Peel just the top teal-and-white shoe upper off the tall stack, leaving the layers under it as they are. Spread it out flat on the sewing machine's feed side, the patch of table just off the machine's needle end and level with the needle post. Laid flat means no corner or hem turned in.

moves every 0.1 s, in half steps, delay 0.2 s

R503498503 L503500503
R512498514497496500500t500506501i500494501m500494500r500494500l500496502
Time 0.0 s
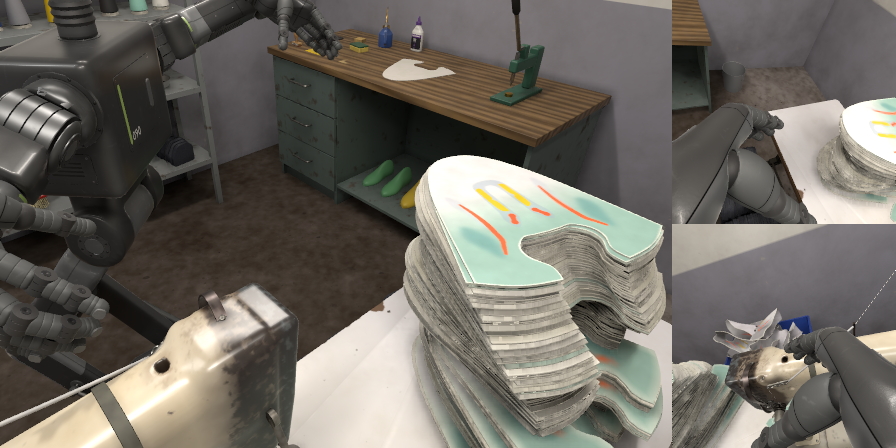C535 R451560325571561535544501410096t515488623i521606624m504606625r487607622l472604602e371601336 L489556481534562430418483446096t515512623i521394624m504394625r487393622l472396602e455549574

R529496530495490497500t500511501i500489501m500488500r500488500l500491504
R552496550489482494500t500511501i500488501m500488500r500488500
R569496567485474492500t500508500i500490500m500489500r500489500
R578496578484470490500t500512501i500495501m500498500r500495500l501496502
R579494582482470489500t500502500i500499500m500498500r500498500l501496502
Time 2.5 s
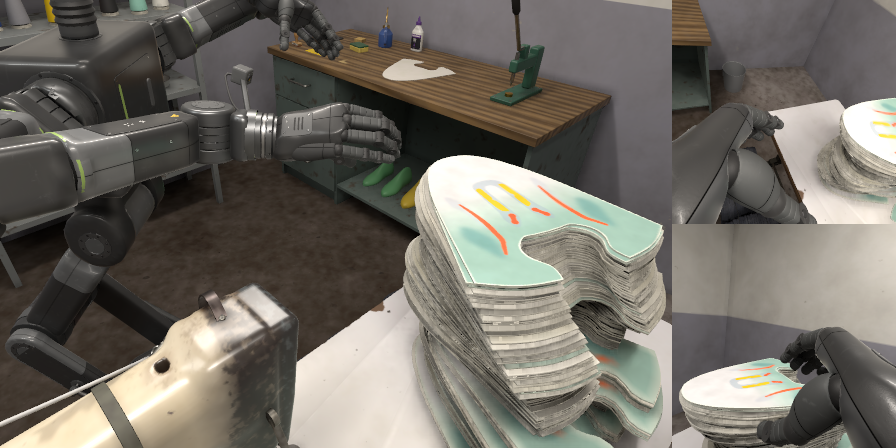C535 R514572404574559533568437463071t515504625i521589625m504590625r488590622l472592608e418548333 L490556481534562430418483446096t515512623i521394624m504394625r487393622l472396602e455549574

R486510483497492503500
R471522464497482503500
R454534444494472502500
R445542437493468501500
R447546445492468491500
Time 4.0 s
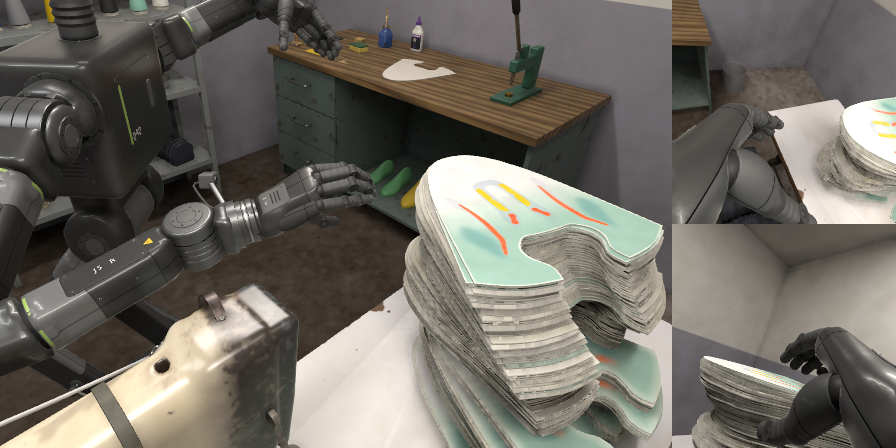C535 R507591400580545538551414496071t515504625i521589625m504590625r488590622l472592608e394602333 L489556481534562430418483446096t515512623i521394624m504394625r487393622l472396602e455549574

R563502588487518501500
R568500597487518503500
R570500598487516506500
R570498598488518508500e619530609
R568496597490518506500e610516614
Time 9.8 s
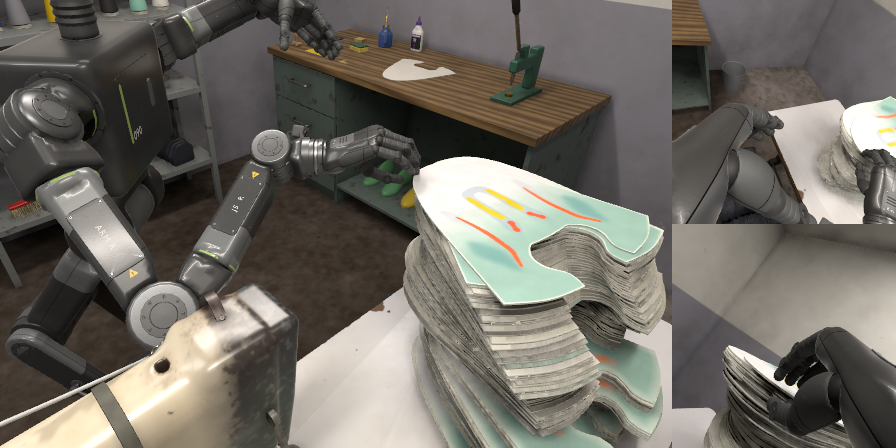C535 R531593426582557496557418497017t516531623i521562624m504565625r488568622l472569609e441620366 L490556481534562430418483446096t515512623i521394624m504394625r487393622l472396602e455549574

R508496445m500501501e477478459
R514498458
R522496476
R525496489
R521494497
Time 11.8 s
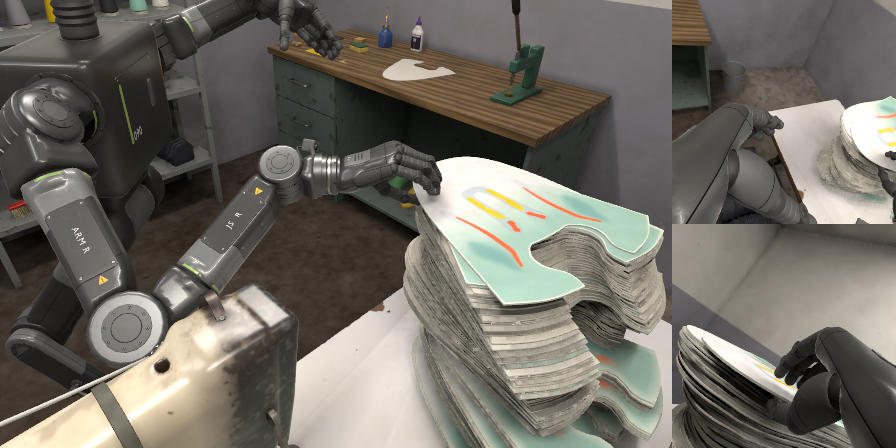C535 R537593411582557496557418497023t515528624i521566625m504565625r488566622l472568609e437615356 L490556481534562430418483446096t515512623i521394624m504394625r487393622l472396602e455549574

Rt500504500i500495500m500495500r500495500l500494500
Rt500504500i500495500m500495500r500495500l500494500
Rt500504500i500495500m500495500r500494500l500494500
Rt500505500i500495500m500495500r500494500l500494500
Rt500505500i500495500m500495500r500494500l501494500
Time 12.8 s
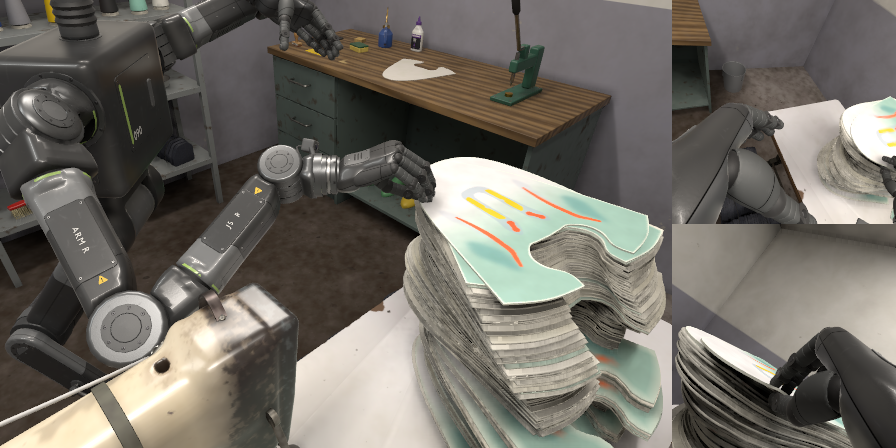C535 R537593411582557496557418497003t515534625i521552626m504552627r487549622l473550610e437615356 L490556481534562430418483446096t515512623i521394624m504394625r487393622l472396602e455549574

Rt501515496
Rt501510497i499495498
hold
Rt501510497i499494498
Rt501512496i499493497m501496498
hold
Rt501509498i500494498m500496499
Rt501510497
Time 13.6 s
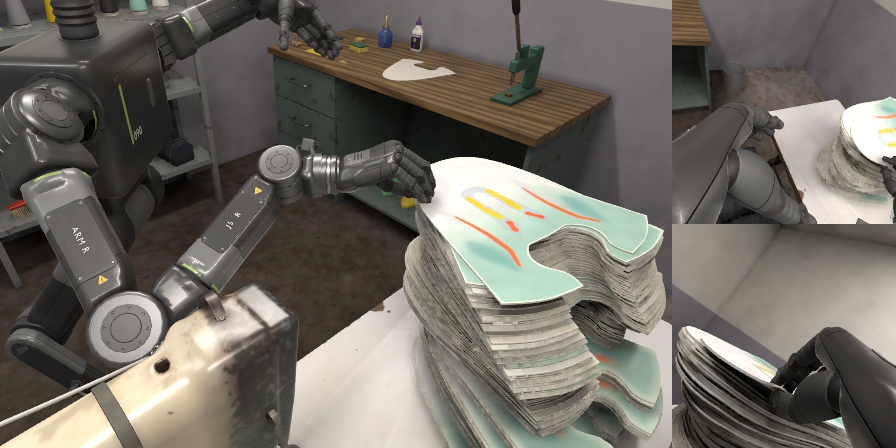C535 R536593411582557496557418497000t515538625i521552626m504553626r487548622l473549610e437615356 L490556481534562430418483446096t515512623i521394624m504394625r487393622l472396602e455549574

Rt501511496i500492497m500495498
Rt501513496i499492497
R499490498500502500500t501514496i499492497
R494468500500504497500t501515495i499491497m501495498
R493444501500508494500t502516494i499490496m501494497
R489428502499512493500t502517494i499489496e532482512
R483422499499516493500t502518493m500494497e536478517
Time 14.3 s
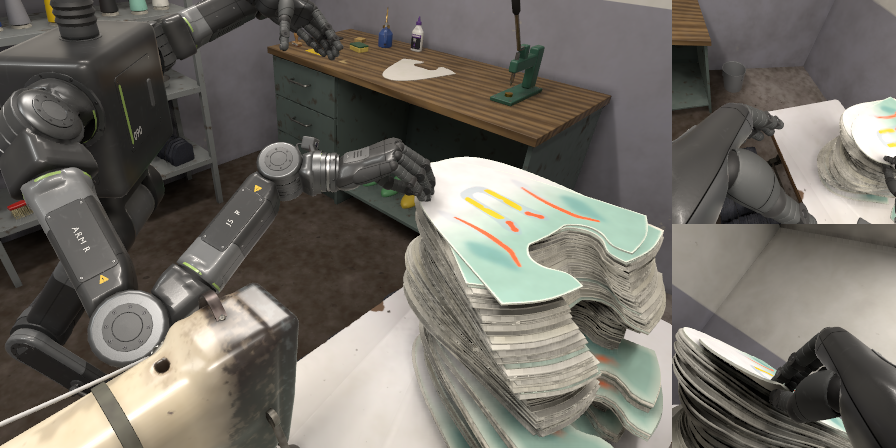C535 R536590411582557495557418497000t515539625i521552626m504552626r487547622l473549610e438614356 L490556481534562430418483446096t515512623i521394624m504394625r487393622l472396602e455549574

R477418491498522491500t502519493i498488496m500493497e540478521
R470418484498528491500t502520492i498488495e542480527
R466422479496534490500t502521492i498487495e543480531
R464426473496536490500t503523491i499487495m501493497e542478533
R462430472496538490500t503525490m501492496e540474531
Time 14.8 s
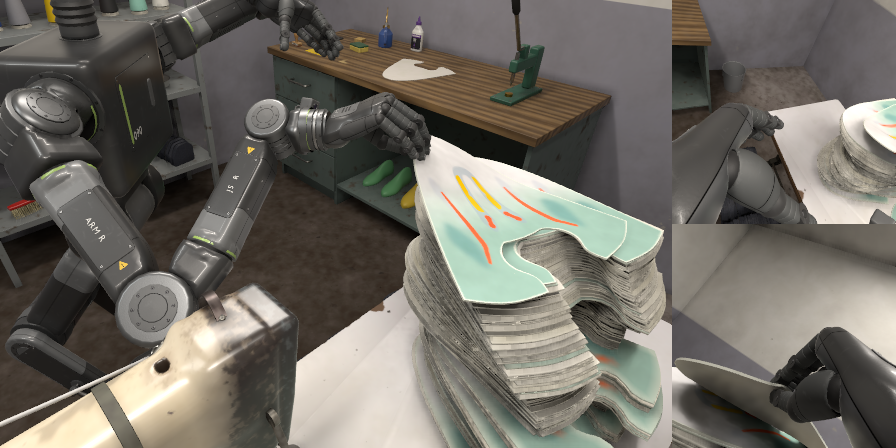C535 R532571409584551481550414489000t515538625i521550626m504551626r487547622l473549610e447610361 L490556481534562430418483446096t515512623i521394624m504394625r487393622l472396602e455549574

R461434468495538491500t503526489i498486494e538468525
R457436463495540491500t503527489m500491496e533464519
R452442451496540493500t503528488i495486494m500491495e525468510
R446446444495538494500t503528487e516488515
R442456434496538495500t503529487i493486494m501490495e507514523
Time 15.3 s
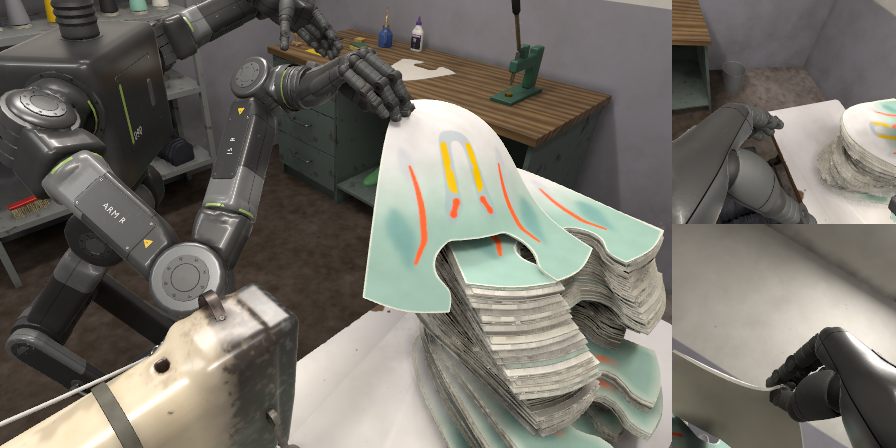C535 R523554400577543453537410478000t515540625i527548625m504551626r487547622l473549610e456602368 L490556481534562430418483446096t515512623i521394624m504394625r487393622l472396602e455549574

R440466428496536495500t504530486i495484493m501490495e500530527
R444476432497532497500t505531485i496482492m501489495e494534524
R456482446496524498500t506532484i499481491e495530518
R471486464497516500500t506533484i498480491e496518514
Rt506534483m504489494
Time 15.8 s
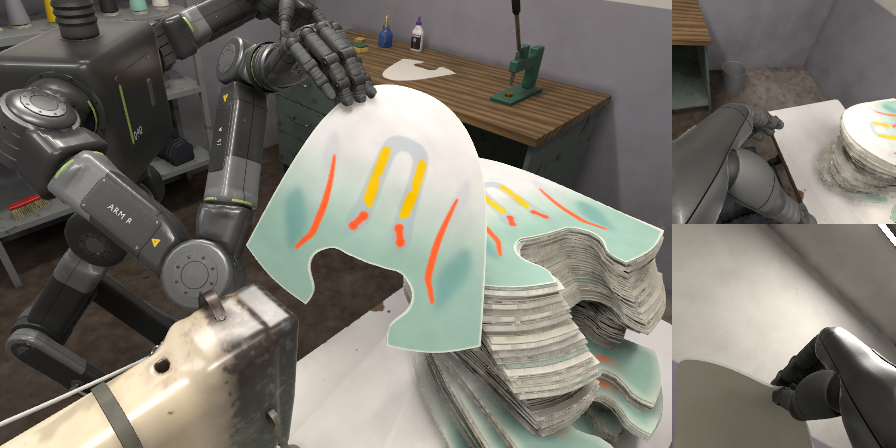C535 R508544383560539430525408470000t513541624i520550625m502551626r487547622l473549610e458605373 L490556481534562430418483446096t515512623i521394624m504394625r487393622l472396602e455549574

R493496495t506535482i497479490m504488494
R497498500499502498500t506536481m503487493
Rt505537480i496478489
Rt505538479m498486492
Rt507539478i496477488m502486492
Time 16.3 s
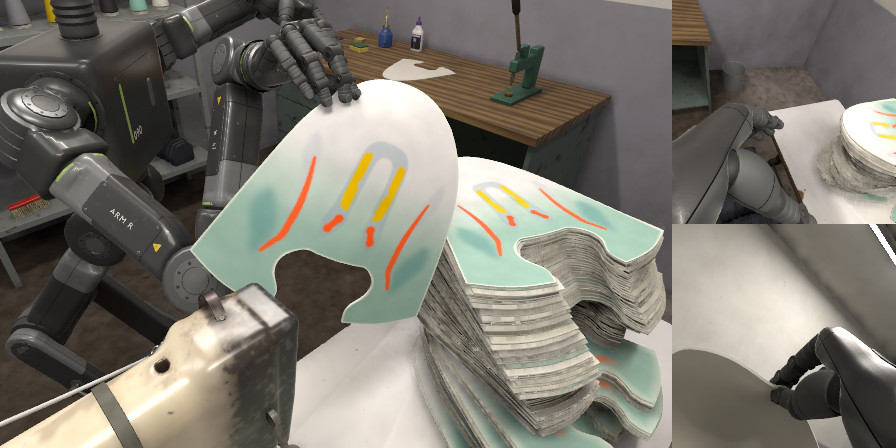C535 R504542378555538426523407470000t515541625i522550625m507551627r488547622l473549610e457608374 L490556481534562430418483446096t515512623i521394624m504394625r487393622l472396602e455549574

Rt507540477
Rt507540477i496476488m501485492
Rt507541476i496475487
hold
hold
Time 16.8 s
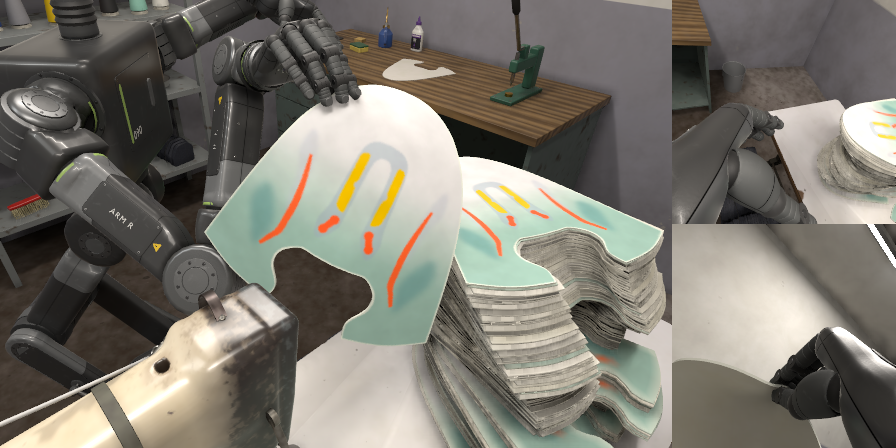C535 R504542378555537425522407470000t514541624i522550626m504551627r488547622l473549610e457607374 L490556481534562430418483446096t515512623i521394624m504394625r487393622l472396602e455549574

hold
hold
hold
hold
hold
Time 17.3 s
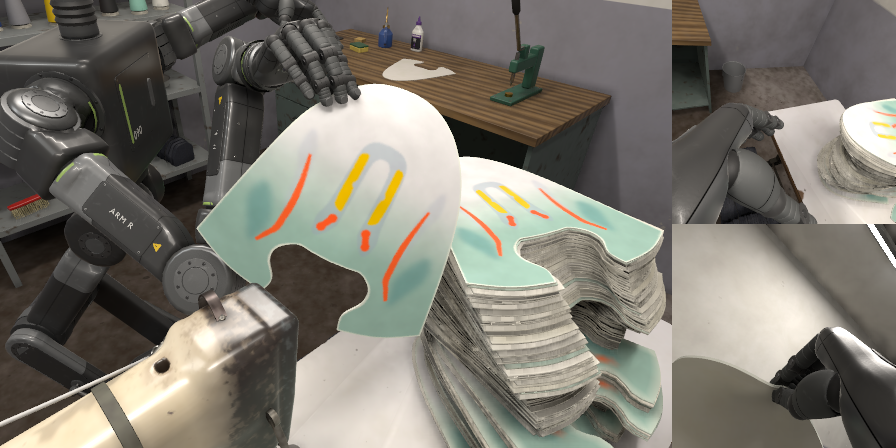C535 R504542378555537425522407470000t513541624i522550625m503551627r488547622l473549610e457607374 L490556481534562430418483446096t515512623i521394624m504394625r487393622l472396602e455549574

hold
hold
hold
hold
hold
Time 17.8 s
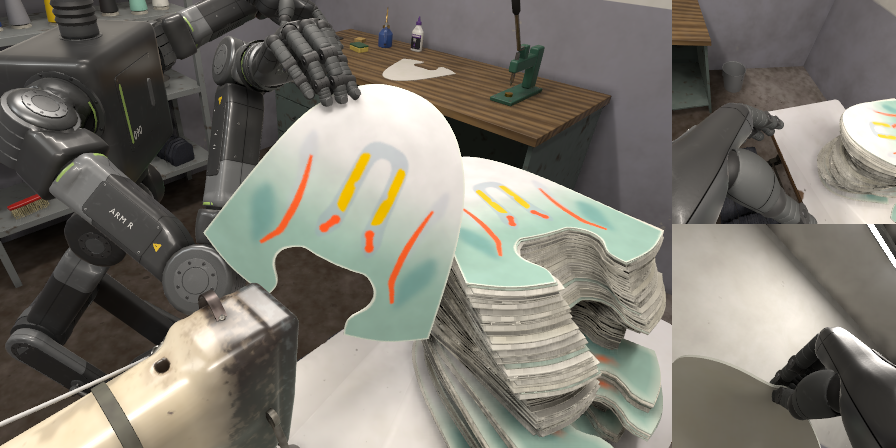C535 R504542378555537425522407470000t513541624i522550625m503551627r488547622l473549610e457607374 L490556481534562430418483446096t515512623i521394624m504394625r487393622l472396602e455549574

hold
hold
hold
hold
hold
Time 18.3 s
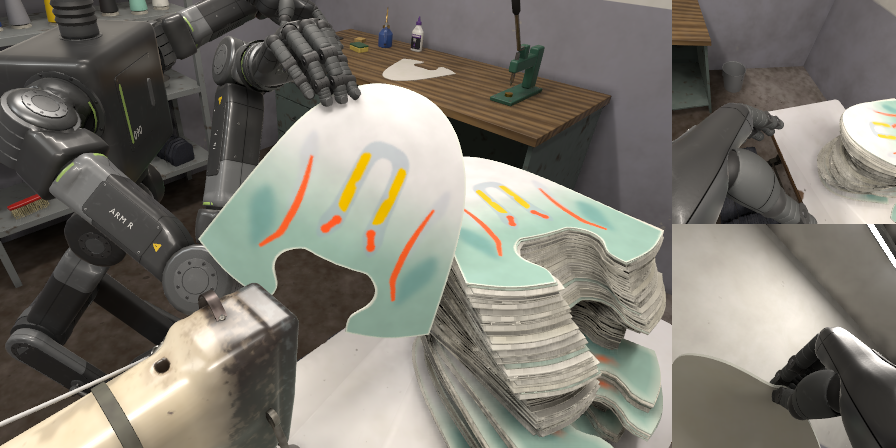C535 R504542378555537425522407470000t513541624i522550625m503551627r488547622l473549610e457607374 L490556481534562430418483446096t515512623i521394624m504394625r487393622l472396602e455549574

hold
hold
hold
hold
hold
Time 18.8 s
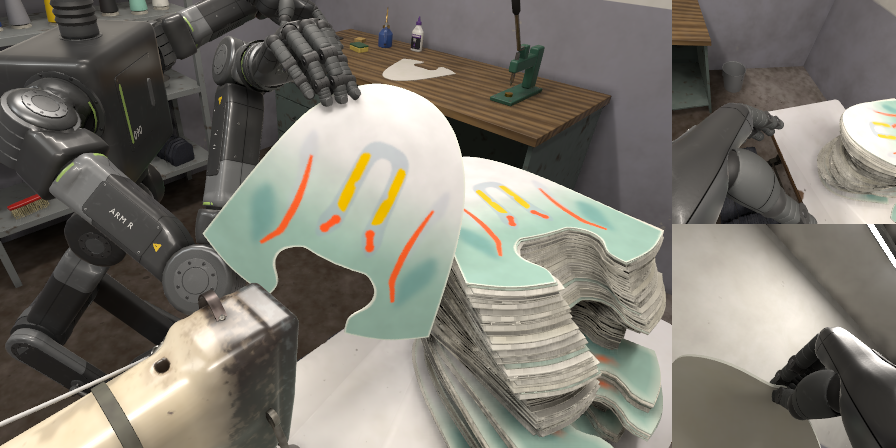C535 R504542378555537425522407470000t513541624i522550625m503551627r488547622l473549610e457607374 L490556481534562430418483446096t515512623i521394624m504394625r487393622l472396602e455549574

hold
hold
hold
hold
hold
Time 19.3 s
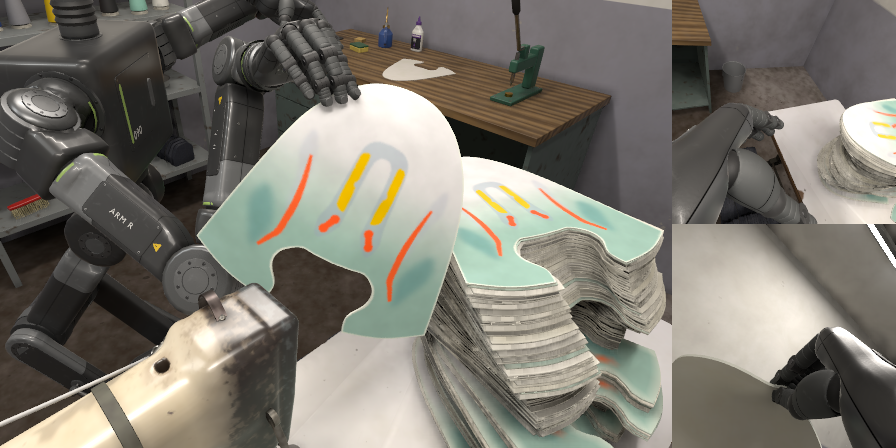C535 R504542378555537425522407470000t513541624i522550625m503551627r488547622l473549610e457607374 L490556481534562430418483446096t515512623i521394624m504394625r487393622l472396602e455549574

hold
hold
hold
hold
hold
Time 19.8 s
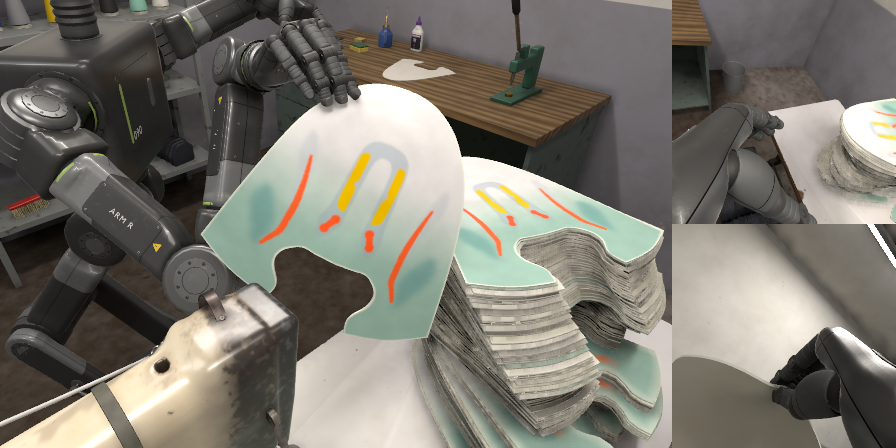C535 R504542378555537425522407470000t513541624i522550625m503551627r488547622l473549610e457607374 L490556481534562430418483446096t515512623i521394624m504394625r487393622l472396602e455549574

hold
hold
hold
R499524496500496500500e484536512
R501552489501494502500e463562509
R501582483503492503500e437574489
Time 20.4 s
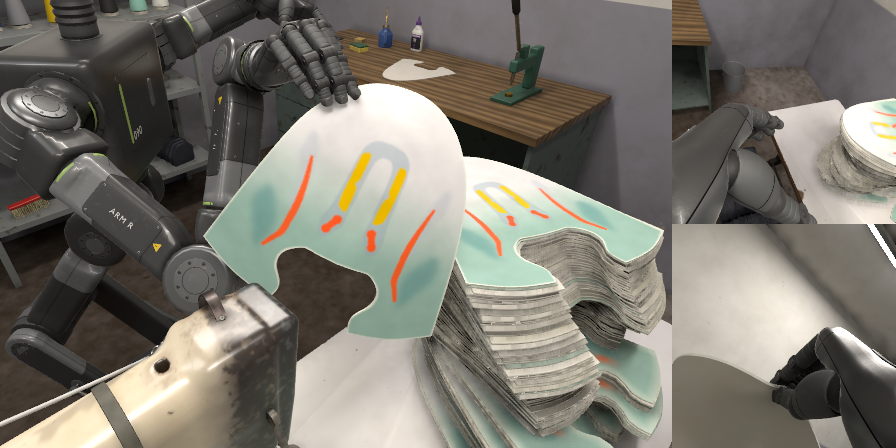C535 R504542378555537425522407470000t513541624i522550625m503551627r488547622l473549610e457607374 L490556481534562430418483446096t515512623i521394624m504394625r487393622l472396602e455549574

R500596479503490500500e416568467
R500610476503490500500e401566459
R502610475504490502500e396556460
R502610477503490503500e395544462
R503610479503488503500e395534462
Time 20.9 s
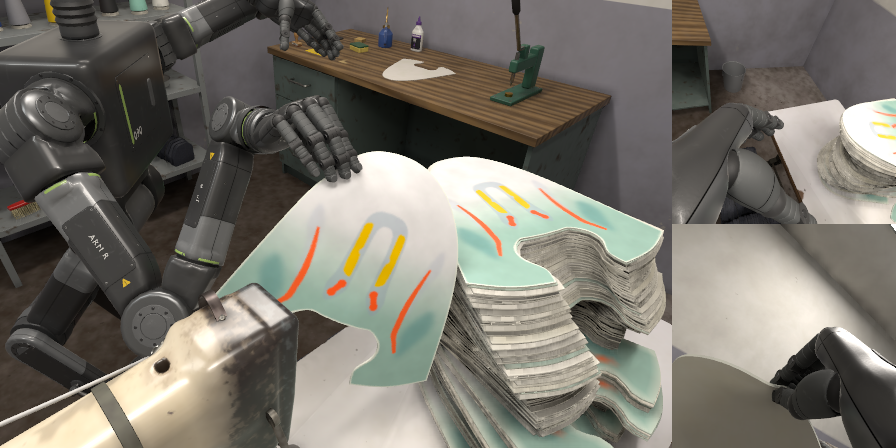C535 R505566373561540431526408470000t513541624i522550625m503551627r488547622l473549610e440624370 L490556481534562430418483446096t515512623i521394624m504394625r487393622l472396602e455549574

R503612479503488503500e398524465
R504610478503490503500e404516469
R501610483503490503500e414510477
R499610490503490503500e426508485
R495604507503492503500e442512500
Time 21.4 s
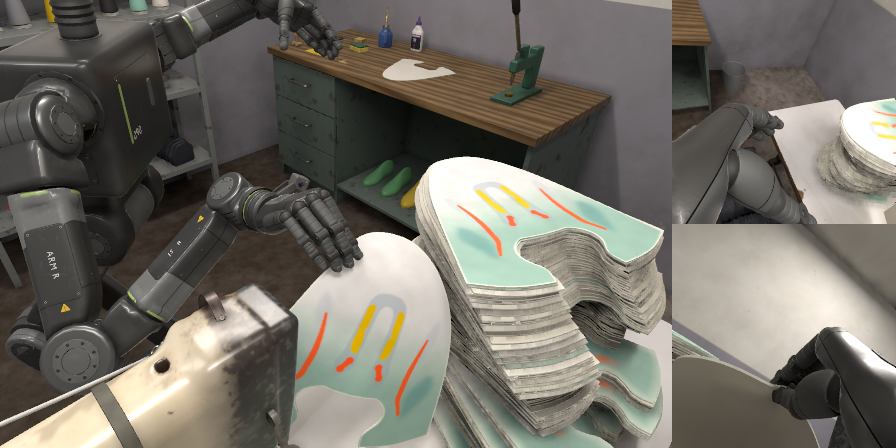C535 R507595368566543438531410471000t513541624i522550625m503551627r488547622l473549610e414632361 L489556481534562430418483446096t515512623i521394624m504394625r487393622l472396602e455549574

R490600522e455518515
R486592539503498503500e467524529
R484586546e475526535
R484582549503500503500e480526538
R484580549503500503500e483524539
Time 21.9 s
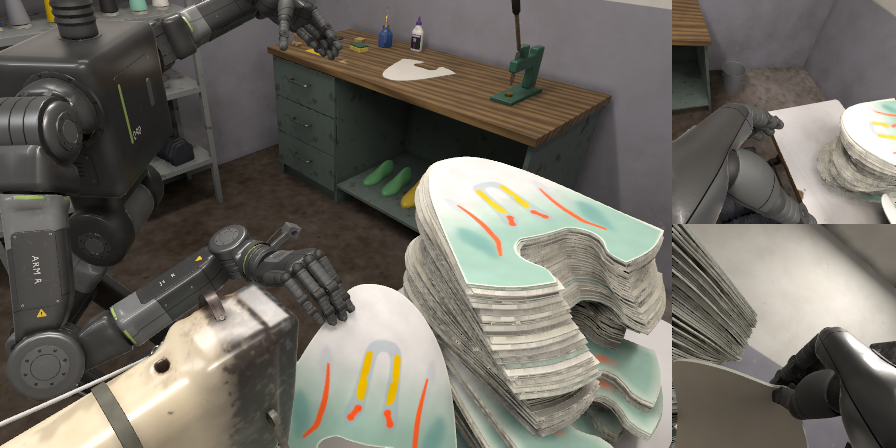C535 R505620372568545443534411471000t513541624i522550625m503551627r488547622l473549610e400636362 L489556481534562430418483446096t515512623i521394624m504394625r487393622l472396602e455549574

R484580549503500503500e483522539
R484582549504500505500e486522539
R484582546505500506500
R484582543505500506500
R486580542505500506500
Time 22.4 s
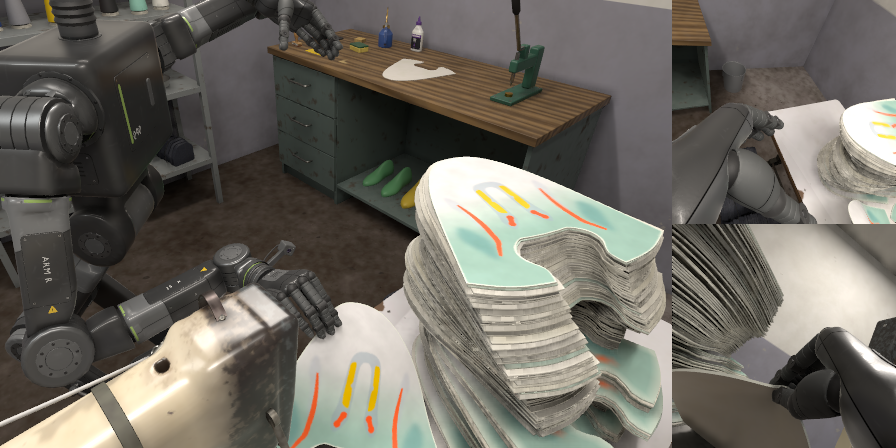C535 R500642385567549444537413468000t513541624i522550625m503551627r488547622l473549610e395642372 L489556481534562430418483446096t515512623i521394624m504394625r487393622l472396602e455549574

R487578540507500508500
R486576539507500508500
R488572535507500508500
R490564528507498508500
R493554519508500509500
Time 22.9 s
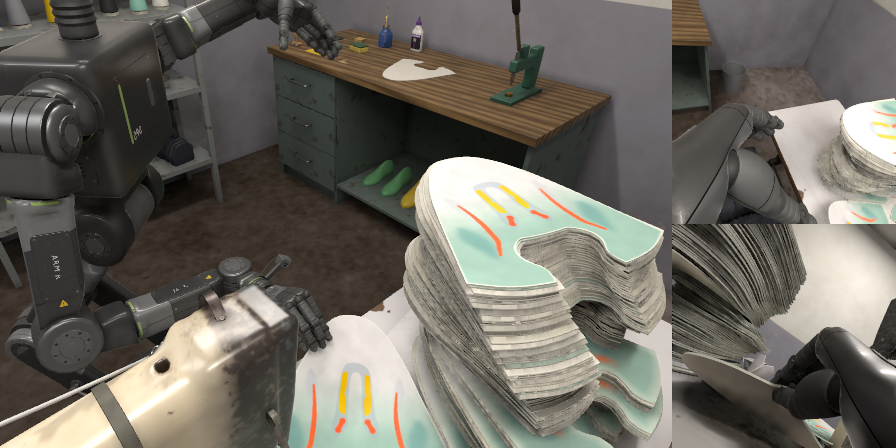C535 R496662395564555446541416464000t513542624i522550625m503551627r488547622l473549610e393646382 L489556481534562430418483446096t515512623i521394624m504394625r487393622l472396602e455549574

R495546515508500509500e503504513
R496536511507500508500
R498520507
hold
R500500500
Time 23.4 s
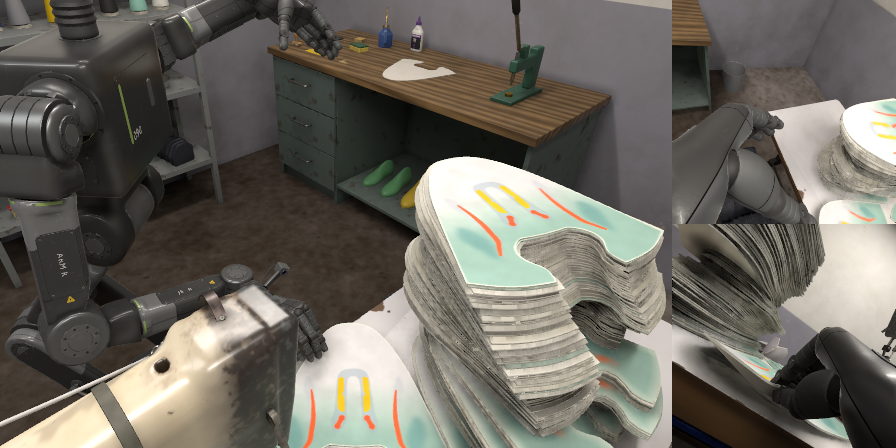C535 R495675400560561449547421460000t513542624i522550625m503551627r488547622l473549610e393648387 L489556481534562430418483446096t515512623i521394624m504394625r487393622l472396602e455549574

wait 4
R502500499
R503500497
hold
hold
hold
R500500500500506500500
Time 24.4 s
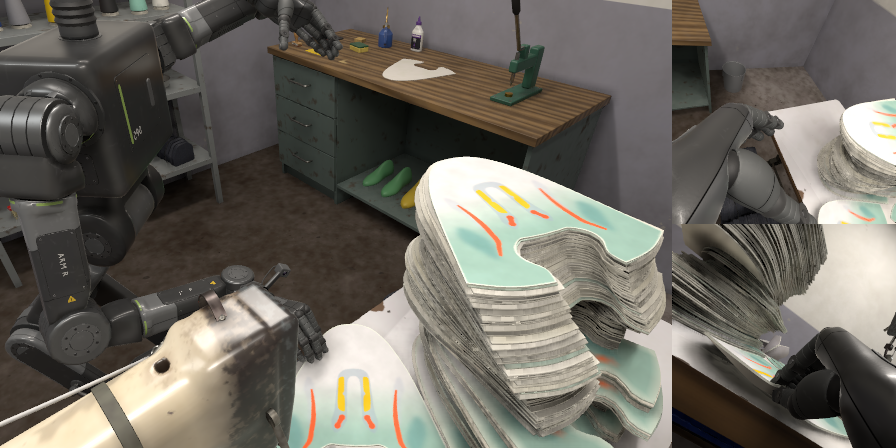C535 R495675400560562449547421460000t513542624i522550625m503551627r488547622l473549610e393648387 L489556481534562430418483446096t515512623i521394624m504394625r487393622l472396602e455549574

R501500502500514500500
R501498504500520500500
R501498504500522500500
R503498503500520500500
R501500502500516500500
R500500500
